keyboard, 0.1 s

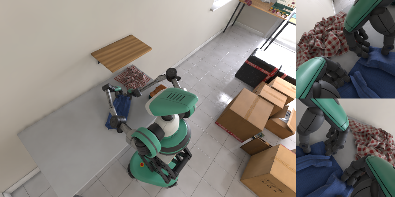R -45 1207 883, -10 99 -3, -36 0 93, 28, tips 15 27 124, 21 69 125, 4 70 125, -13 68 122, -28 69 110. L -146 1207 899, 8 100 -5, -57 1 -82, 34, tips 15 -22 125, 21 -71 126, 4 -71 125, -13 -70 122, -28 -73 110. Base. Camera 1225, 9 80 59, 99 -11 0

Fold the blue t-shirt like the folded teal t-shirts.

R> x19 thumb 0 3 -1 index 0 -2 -1 middle 0 -1 0 ring 1 -1 0 L> x13 thumb 0 -6 -1 index 0 3 0 middle -1 1 0
